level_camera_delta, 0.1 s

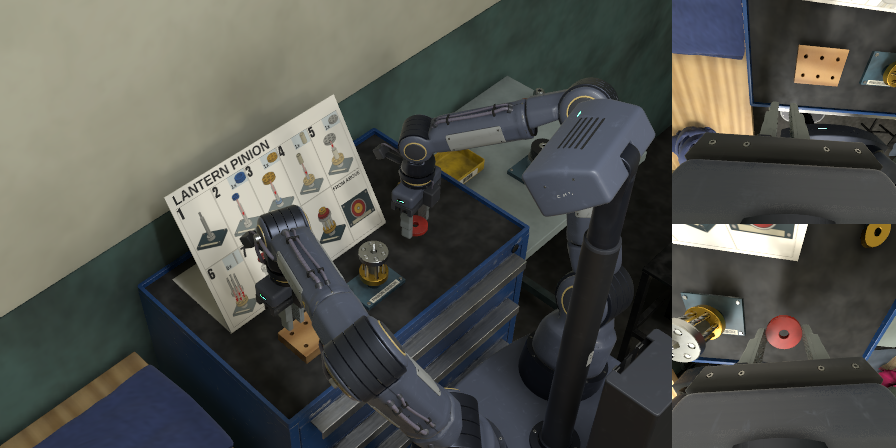R 114 1423 1373, 0 100 0, 58 0 82, 51. L -118 1342 1068, 0 100 0, 72 0 69, 15. Base. Camera 1504, -2 72 69, 100 3 0

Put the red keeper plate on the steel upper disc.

R478465475500483500490 L500500500500500500499 B500500500
